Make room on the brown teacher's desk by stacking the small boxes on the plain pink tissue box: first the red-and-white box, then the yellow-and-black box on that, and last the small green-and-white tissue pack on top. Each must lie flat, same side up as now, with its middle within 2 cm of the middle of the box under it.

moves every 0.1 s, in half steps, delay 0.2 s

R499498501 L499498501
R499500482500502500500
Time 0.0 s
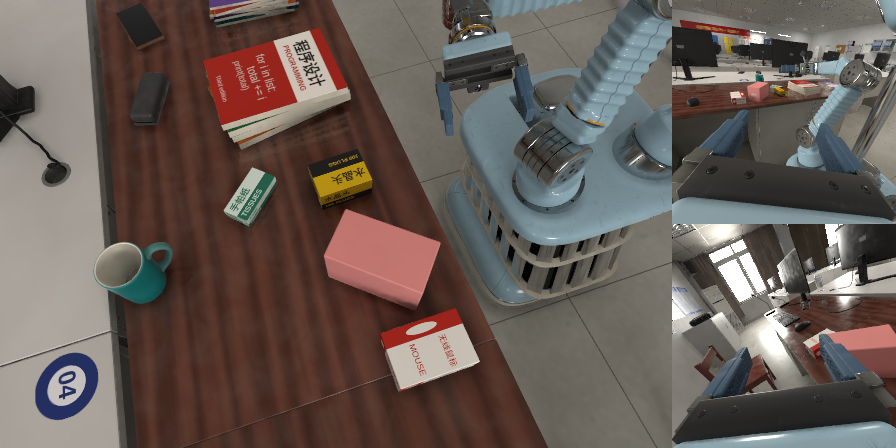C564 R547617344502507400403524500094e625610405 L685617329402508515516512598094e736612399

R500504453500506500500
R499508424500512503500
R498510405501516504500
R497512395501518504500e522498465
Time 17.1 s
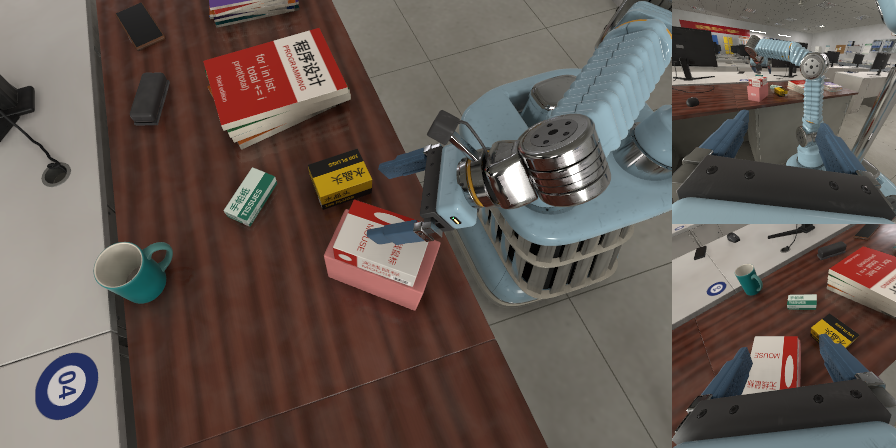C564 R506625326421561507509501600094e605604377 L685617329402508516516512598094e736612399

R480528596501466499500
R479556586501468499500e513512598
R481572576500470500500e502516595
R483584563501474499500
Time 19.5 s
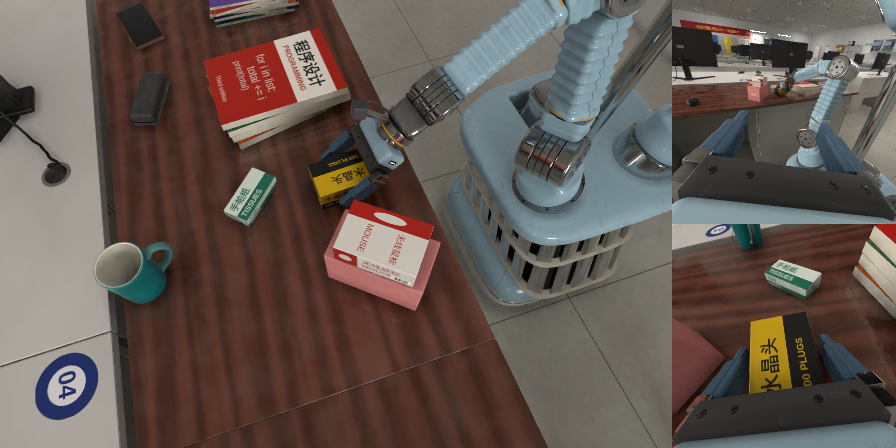C564 R490668354427563474467500594094e601607404 L685617329402508515516512598094e736612399

R500498500500500500480
hold
hold
hold
hold
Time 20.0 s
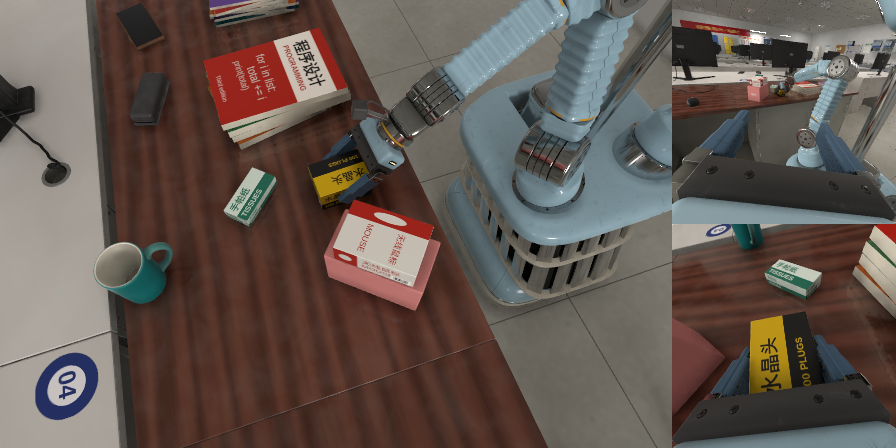C564 R490668354427563474467500594078e601607404 L685617329402508515516512598094e736612399

R500498503500500500494
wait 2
R500480500e504502504
R501458499500498500500e505506514
R503430492500496500500e502508528
R505412487500492500500e498510532
R506404480499490501500e488514539
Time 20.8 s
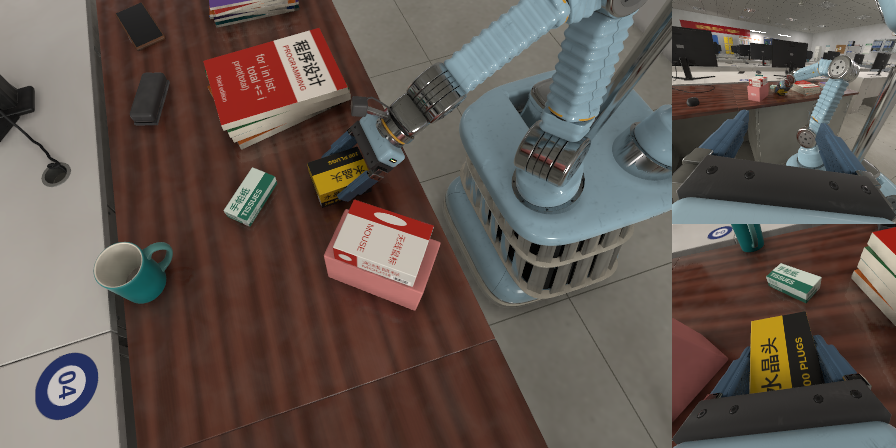C564 R490660353427563473465500594078e601608407 L685617329402508515516512598094e736612399

R508400476499488501500e476516539
R509400472499488501500
R511406471500486500500
R509424472500488500500e470508509
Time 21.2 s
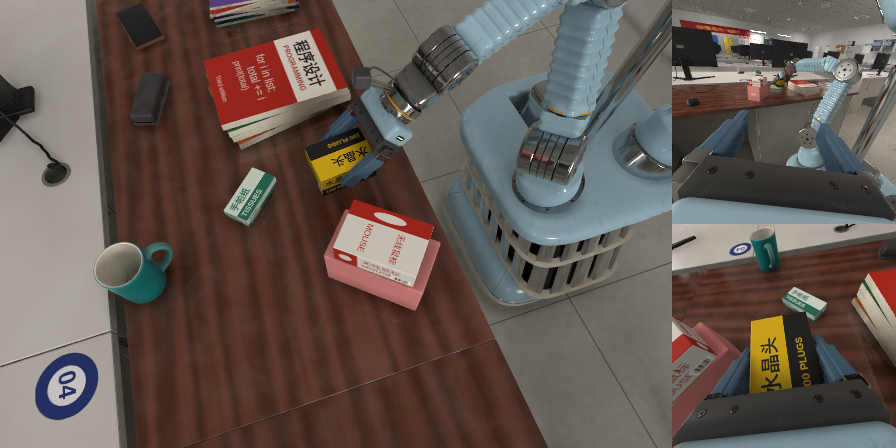C564 R492641348430563467458500591078e598611414 L685617329402508515516512598094e736612399

R506444478499490501500e470508509
R505468487e481506507
hold
hold
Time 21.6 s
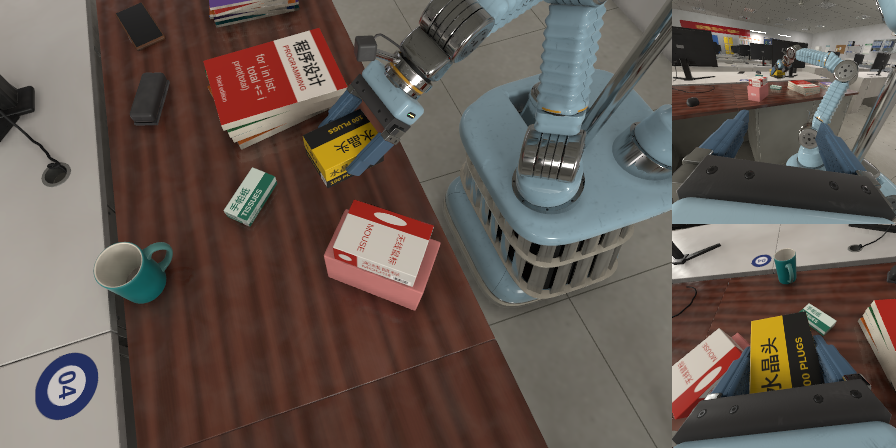C564 R494629343432563463452500588078e592612416 L685617329402508515516512598094e736612399

hold
hold
R505478487500496500500
R512456469500490500500
R521438447500484500500
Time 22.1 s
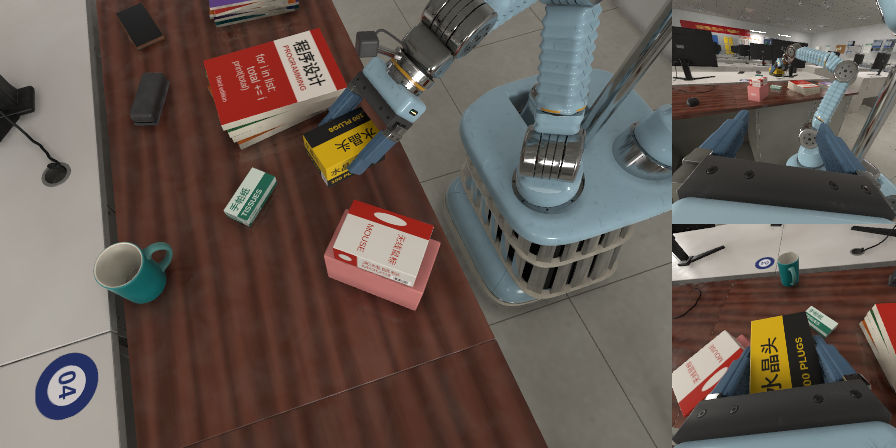C564 R494627342432563462451500587078e591612415 L685617329402508515516512598094e736612399

R529434429499480501500e457500478
R533462413500476500500
R538496406500472500500
R536528410500474500500
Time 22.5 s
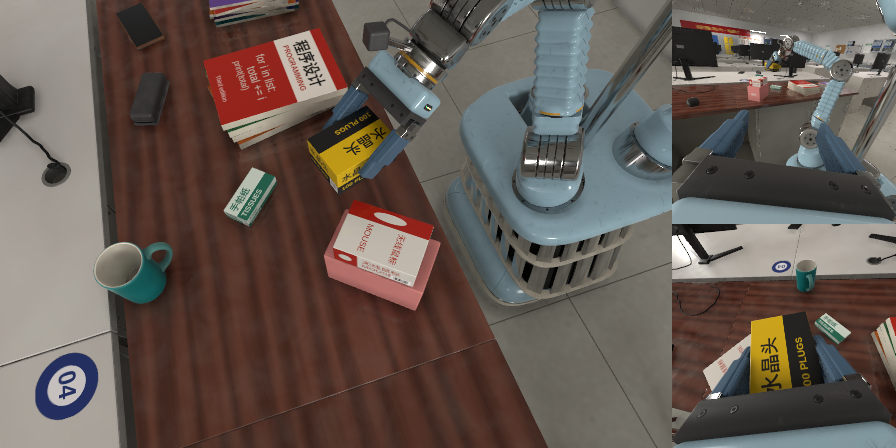C564 R499617330437563454441500581078e584612411 L685617329402508515516512598094e736612399

R533546419499476499500
R524550444499482499500
R515546469499490501500
R507534487499496501500
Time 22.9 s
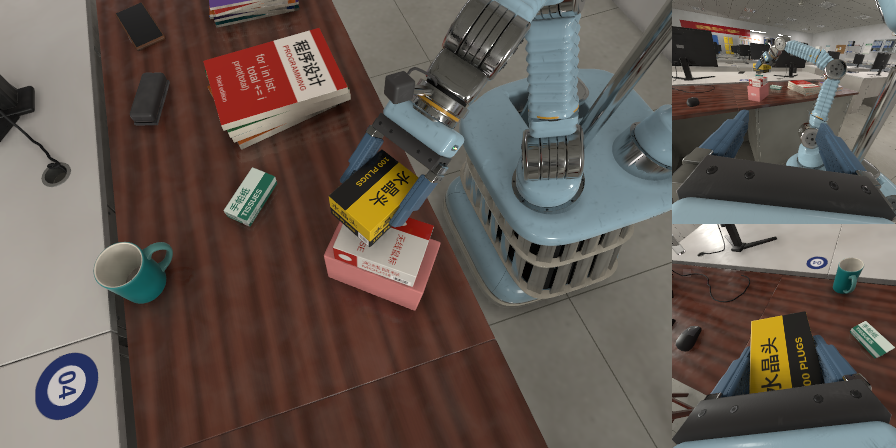C564 R506626311447564444427500568078e579612408 L685617329402508515516512598094e736612399

R503522497
R501510501
R500504503500500500515
hold
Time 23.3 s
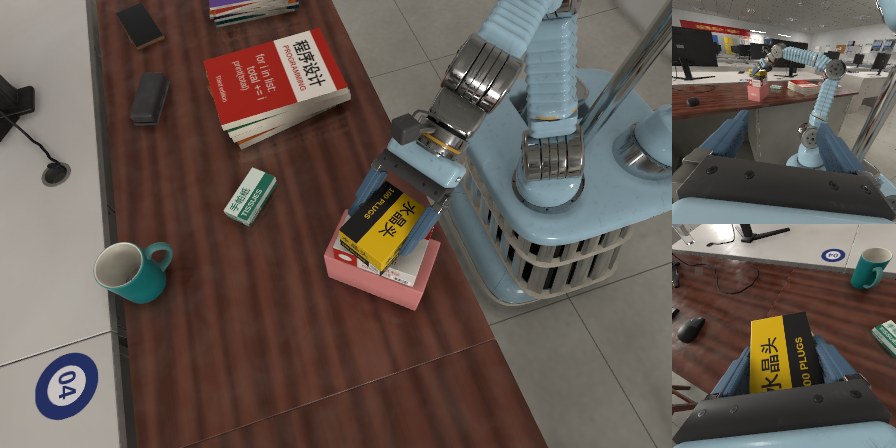C564 R507631309448563442426500567078e579613409 L685617329402508515516512598094e736612399

hold
hold
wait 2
R508480512
R518462522
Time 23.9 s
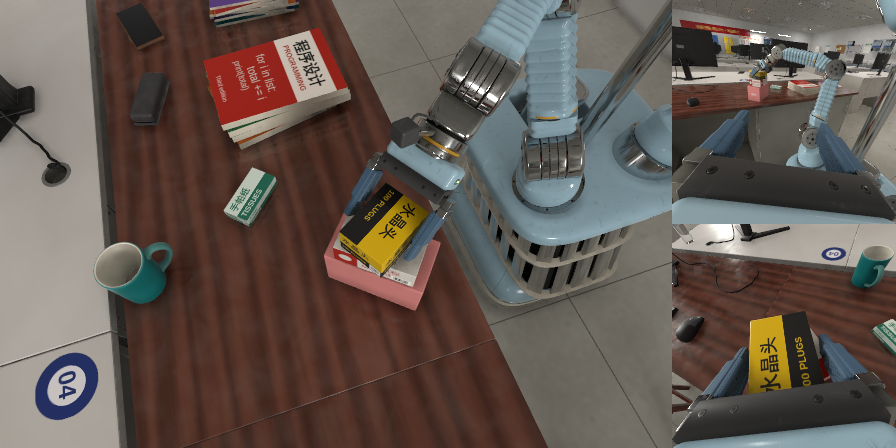C564 R507632309448563442426500567093e579613409 L685617329402508515516512598094e736612399

R526440536
R527426546499498499500e514504523
R508428558497496500500e496514528
R481440567497494500500e475522532
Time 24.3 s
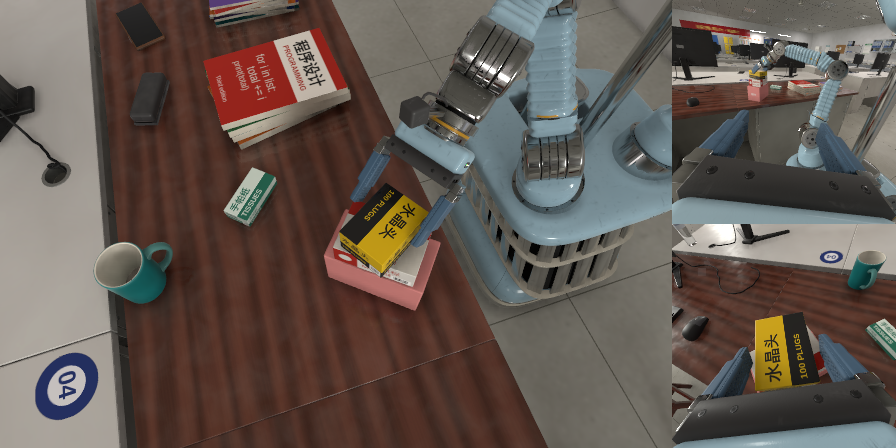C564 R511623314448563442426500567093e581613413 L685617329402508515516512598094e736612399

R451464571497494500500e462528530
R430488569497494500475e454532527
R419508563497492500500
R415520559497492500500
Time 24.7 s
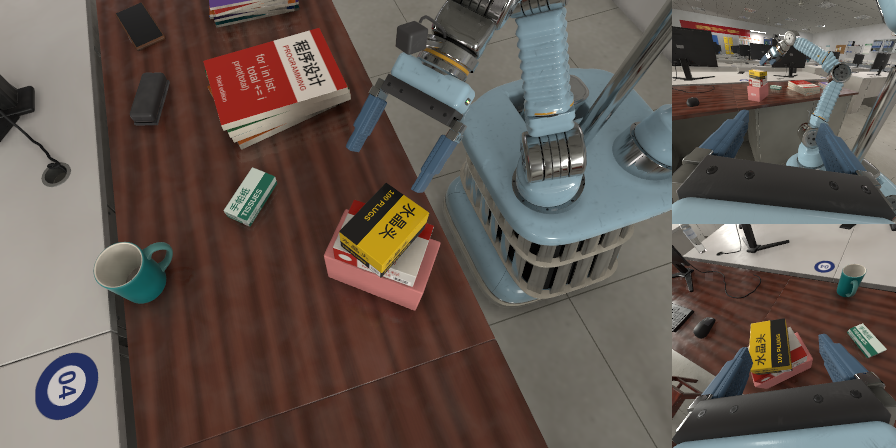C564 R505613328451562439423502564093e574619419 L685617329402508515516512598094e736612399

R416530554497492500500e439546520
R418540550500492500500e437550518
R420550546501492499500e445546511
R424556542501494499500e452542507
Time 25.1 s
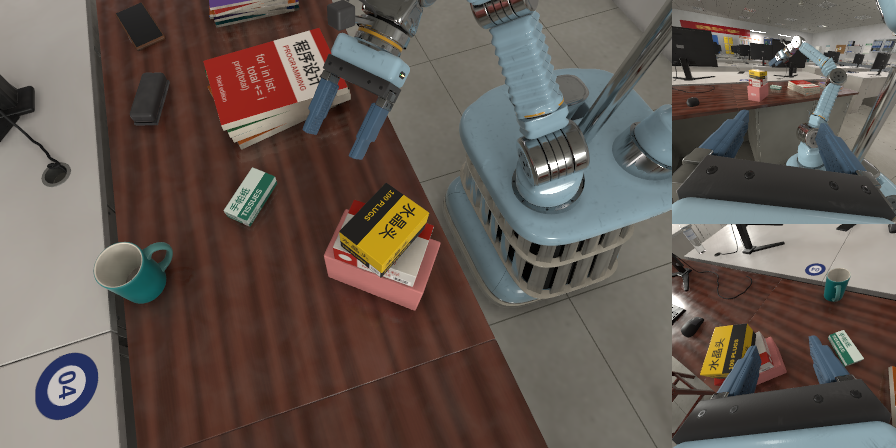C564 R485620340456561434418503558068e562628422 L685617329402508515516512598094e736612399

R427562539503494500500e453544506
R428566535503492500500e455544502
R431572529504492499500
R438576525506492500500
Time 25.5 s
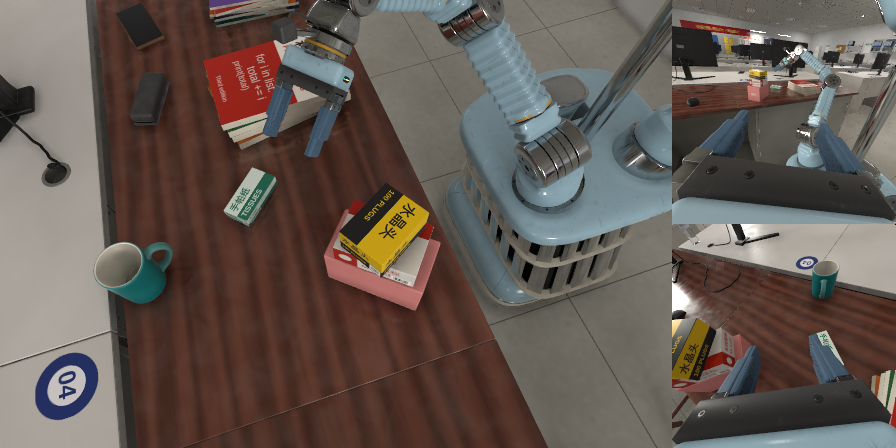C564 R472632347460563433416503554068e551637423 L685617329402508515516512598094e736612399

R443580521506490500500
R446582518507490499500
R457574513507492499500
R470558509506494500500
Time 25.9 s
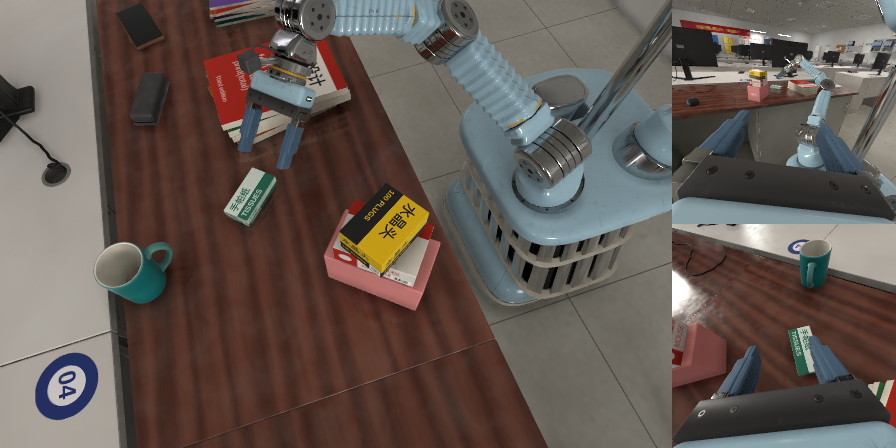C564 R458649352465565433412502547068e542648421 L685617329402508515516512598094e736612399

R483532505504496502500
hold
R501496501
hold
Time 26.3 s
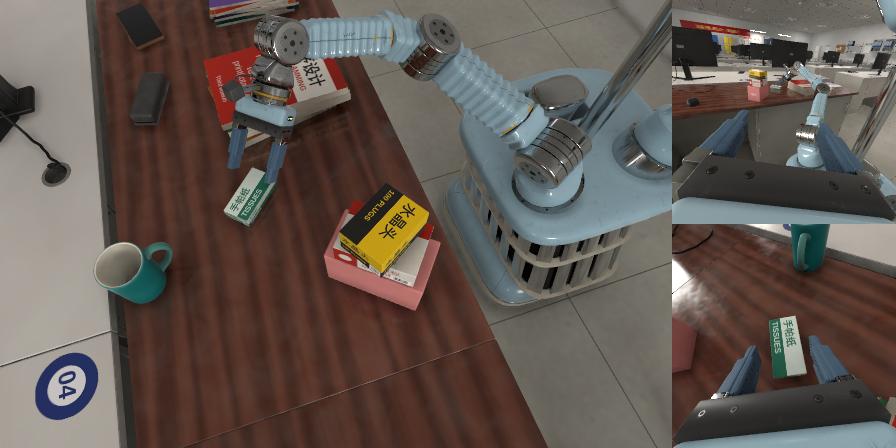C564 R452660353468568434410500544068e538652420 L685617329402508515516512598094e736612399

hold
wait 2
R503494500
hold
hold
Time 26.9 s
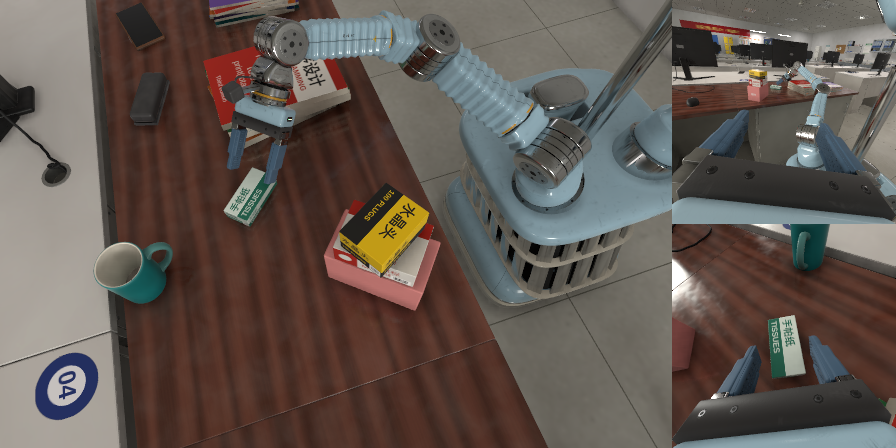C564 R452660353468568434410500544068e538652420 L685617329402508515516512598094e736612399

hold
R496514490
R491530479500502500500
R488540473
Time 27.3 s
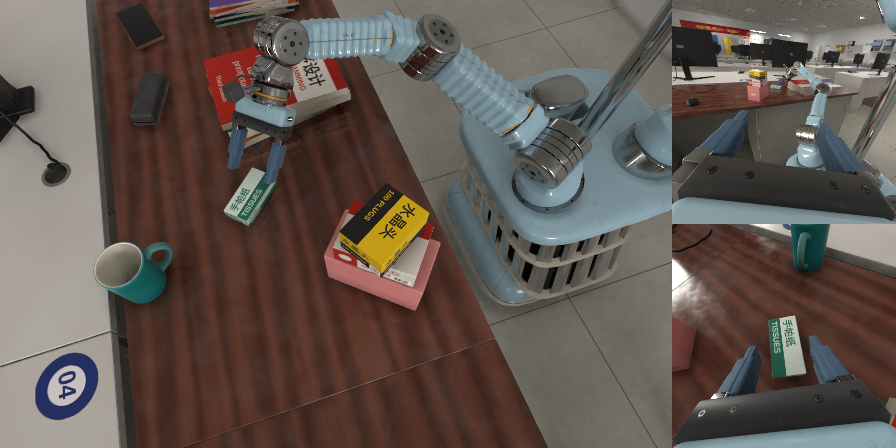C564 R452661353468568434410500544068e538653420 L685617329402508515516512598094e736612399

R489538474500500500497
R492528480
R493518487499500501497e493504496
R497508494
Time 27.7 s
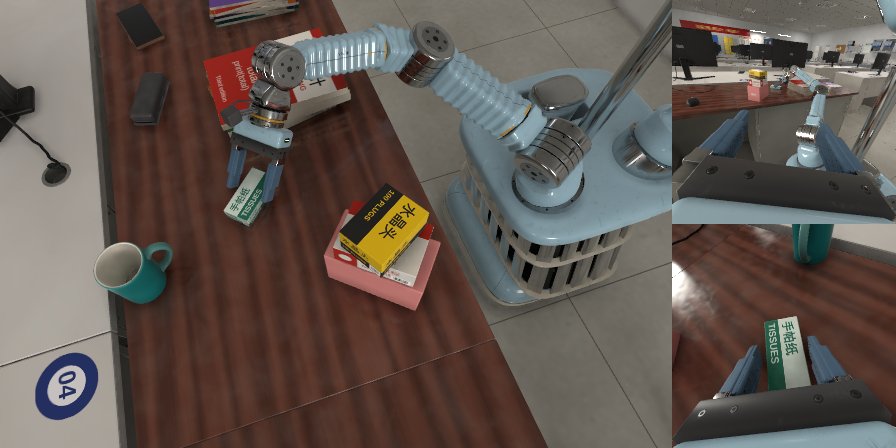C564 R449669347468568434410500544062e535656419 L685617329402508515516512598094e736612399

R499500499500500500497
R501498501
R501498501500500500497
hold
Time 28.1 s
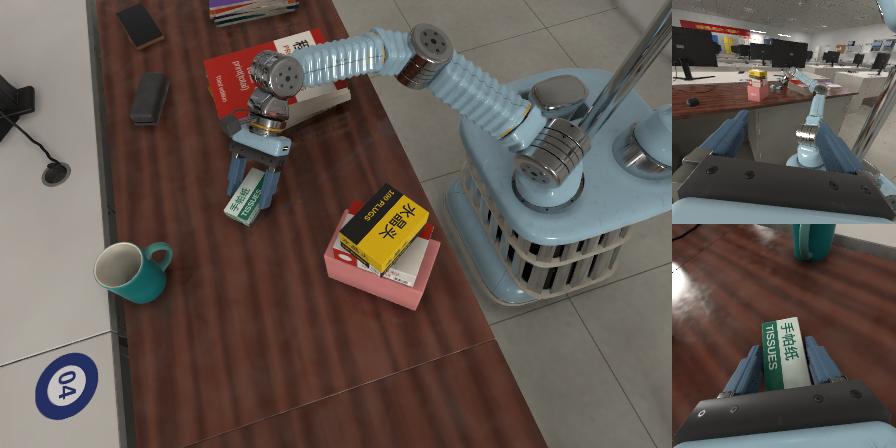C564 R449670346468568434410501544056e535656419 L685617329402508515516512598094e736612399

R501496501500500500497
hold
R501496501500500500497
R503494500
R506476497
R509454495499502501500
R522430488499504501500
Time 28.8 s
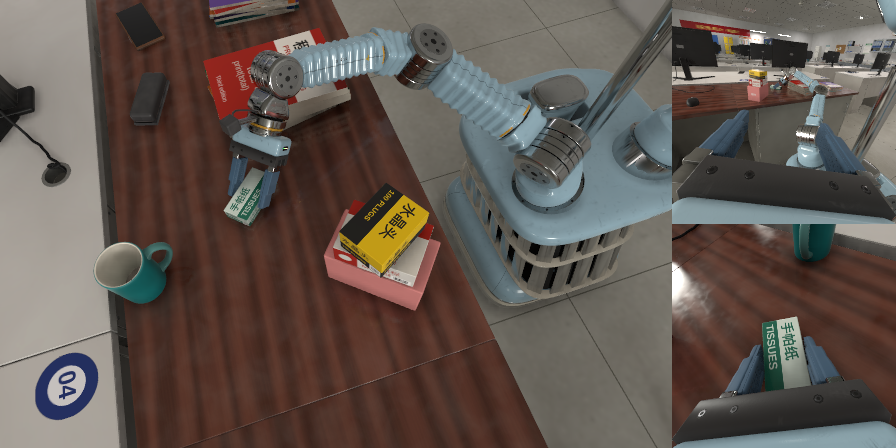C564 R449669346468568434410501544055e535655419 L685617329402508515516512598094e736612399

R534416481500506500500
R547406472500506500500
R552406467500506500500
R555410465500508500500e536438480
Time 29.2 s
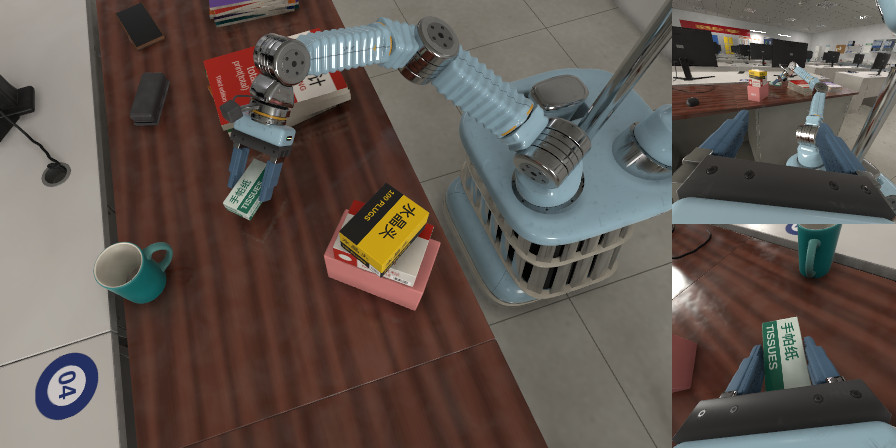C564 R454656343466568435412500547055e539647416 L685617329402508515516512598094e736612399

R558414462500508500500
R560416462500508500500
R560418462500508500500
R563422459500508500500
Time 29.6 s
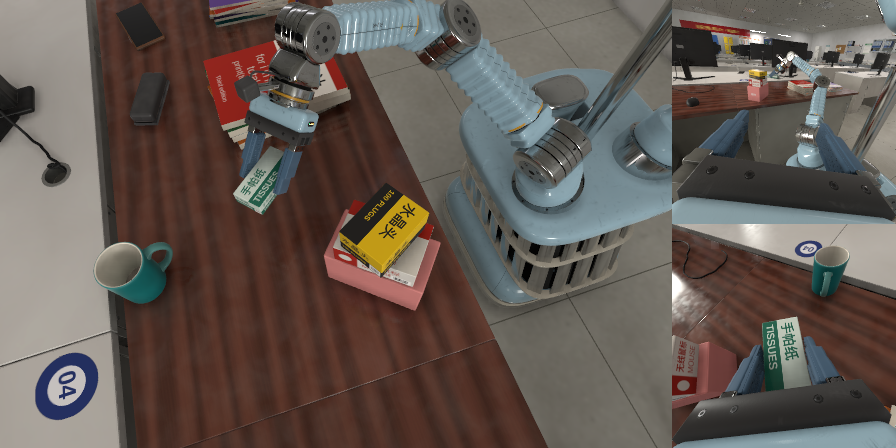C564 R466637335462568437415500552055e547634412 L685617329402508515516512598094e736612399

R565428461500508500500
R556444466500508500500
R543458473
R524476485
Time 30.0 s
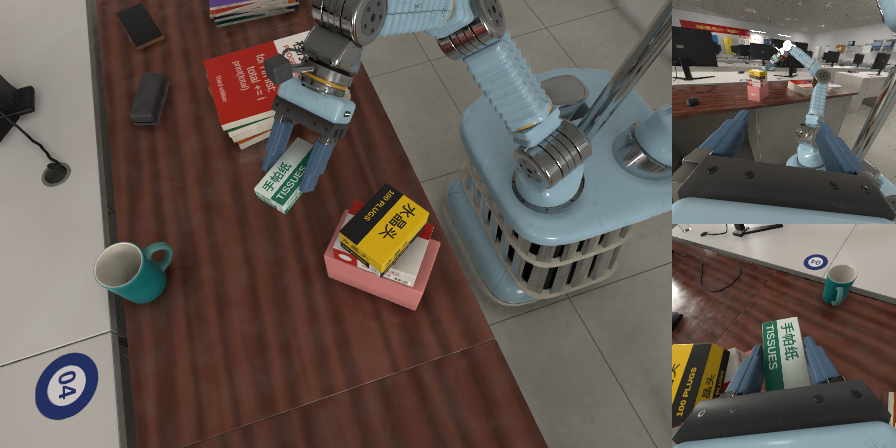C564 R479623327458568440418500557055e554625406 L685617329402508515516512598094e736612399

hold
hold
hold
hold
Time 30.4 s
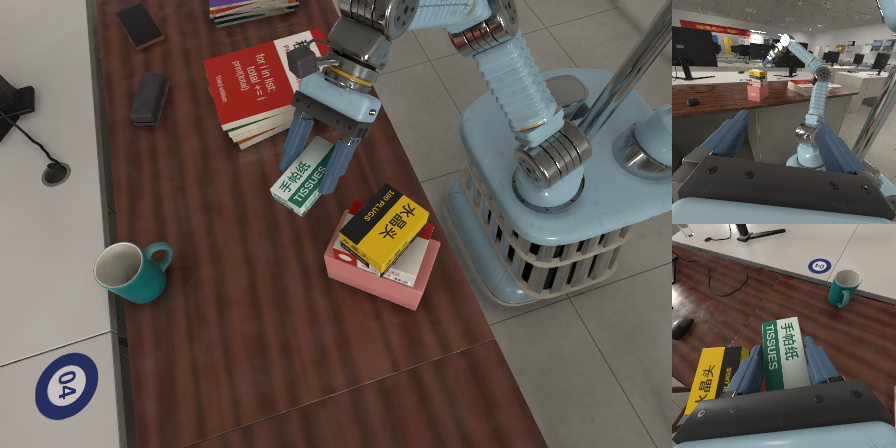C564 R483619324457568440419500558055e555624405 L685617329402508515516512598094e736612399

hold
R501496504499502501500
hold
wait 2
R519486491500502500500
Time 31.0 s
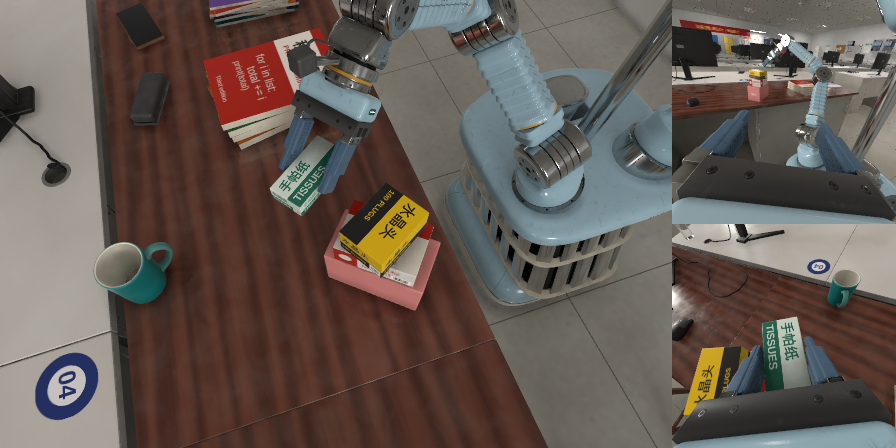C564 R483619324456567440419500559055e556624406 L685617329402508515516512598094e736612399

R537474478500504497500
R560468462500506497500
R576468453500508500500
R583484449500510500500
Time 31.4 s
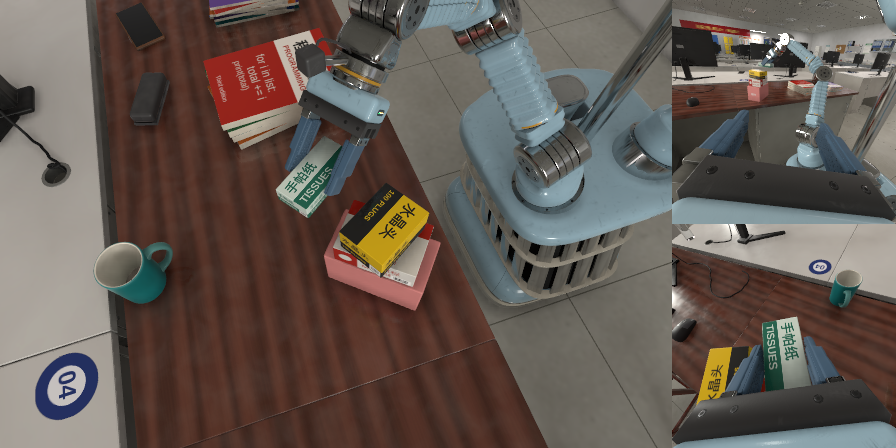C564 R490615320456568441421501561055e559621403 L685617329402508515516512598094e736612399

R579504453500510500500
R559524466500508500500
R536532483
R516530493
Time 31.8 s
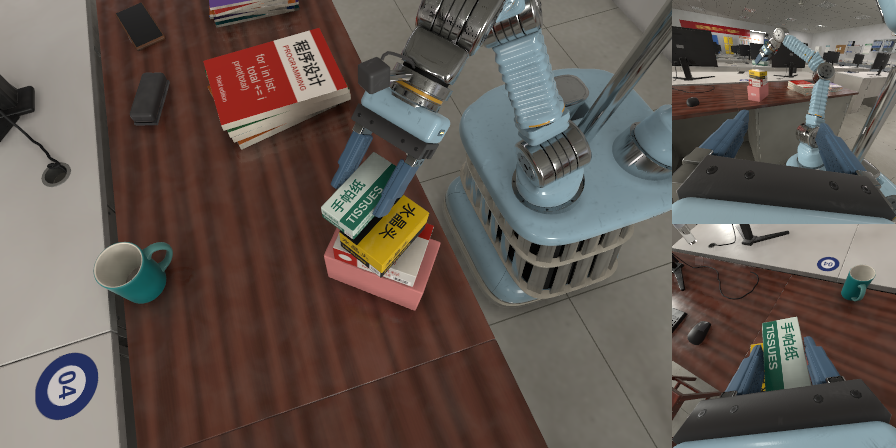C564 R505616310451568445425500567055e565617403 L685617329402508515516512598094e736612399

R506522500
R501510501
R500502503500500500515
R500498503
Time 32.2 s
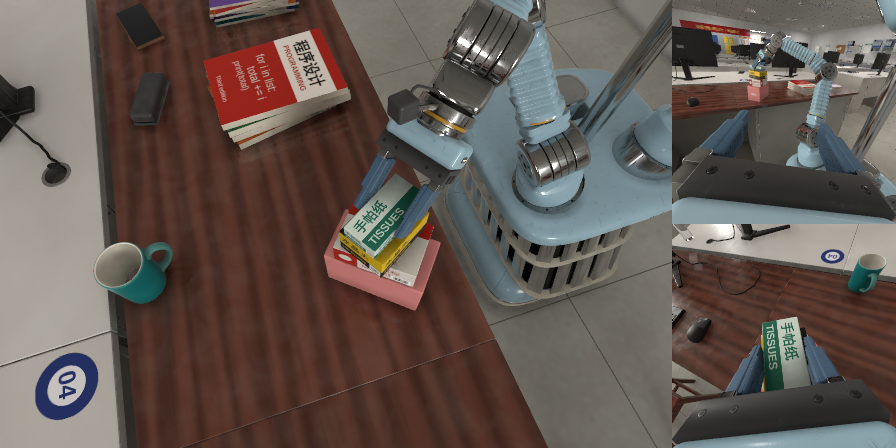C564 R507621309451568445426501567055e566618406 L685617329402508515516512598094e736612399

R500498503
hold
hold
hold
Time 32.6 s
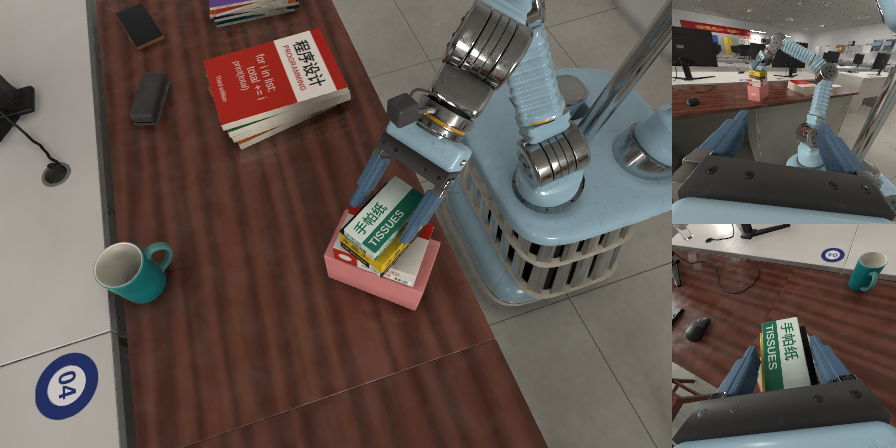C564 R507622309451568445426500567070e566618406 L685617329402508515516512598094e736612399

R510480513
R521462525
R537444542e518496516
R551438557
R559436568
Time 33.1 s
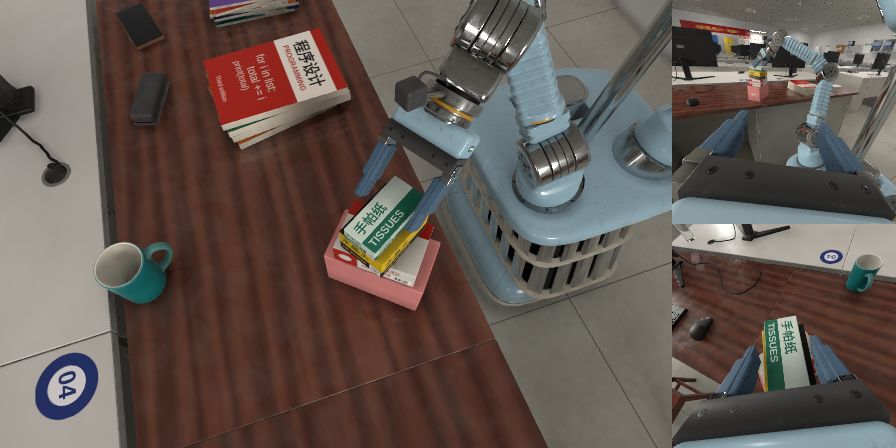C564 R511615313451568445426500567070e567617408 L685617329402508515516512598094e736612399

R560444570
R554456559
R538470543
R522484523
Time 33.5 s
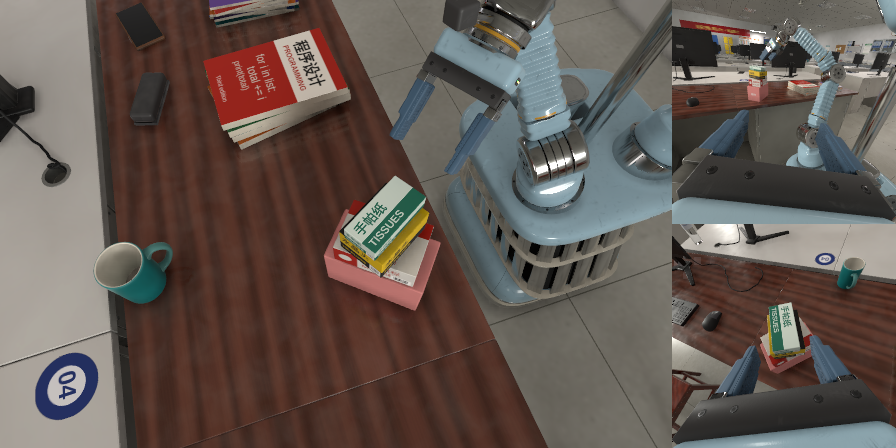C564 R524604328451567445426500567070e572618415 L685617329402508515516512598094e736612399

hold
hold
hold
hold
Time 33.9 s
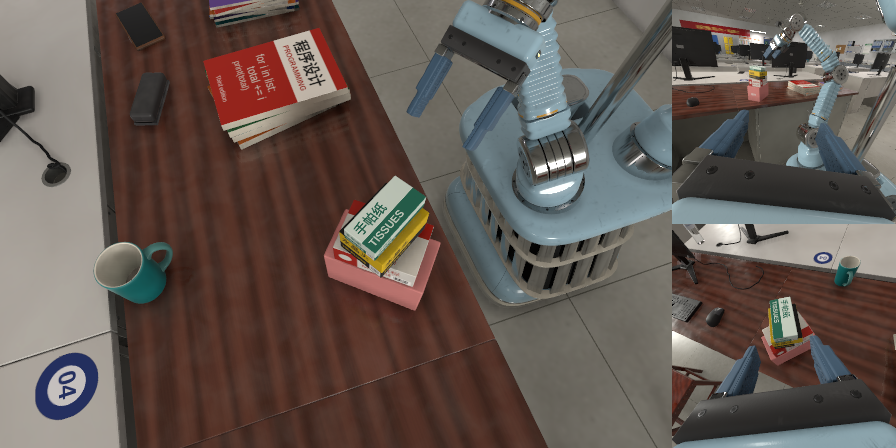C564 R526603329451568445426500567070e573618416 L685617329402508515516512598094e736612399

hold
R499498501
hold
hold
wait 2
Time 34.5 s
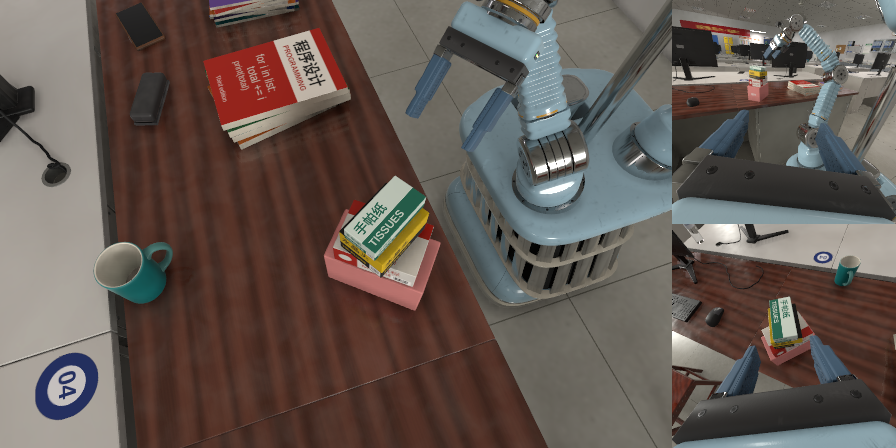C564 R526603329451568445426500567070e572618416 L685617329402508515516512598094e736612399

hold
hold
hold
hold
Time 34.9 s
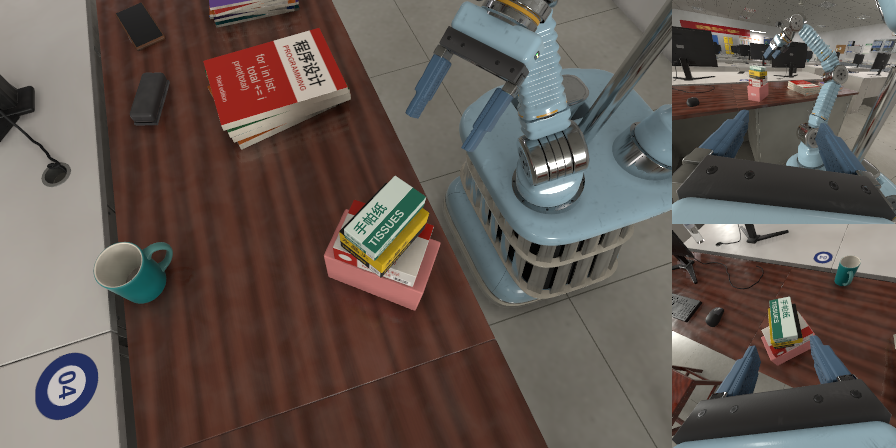C564 R526603329451568445426500567070e572618416 L685617329402508515516512598094e736612399

hold
hold
hold
hold
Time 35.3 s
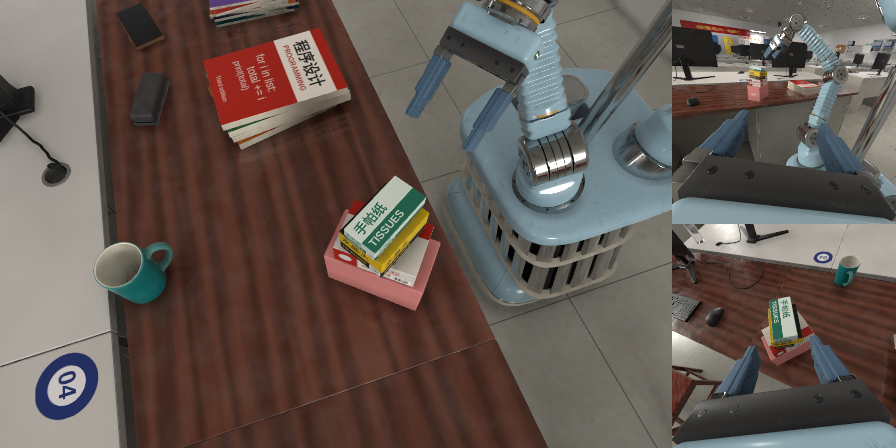C564 R526603329451568445426500567070e572618416 L685617329402508515516512598094e736612399

done
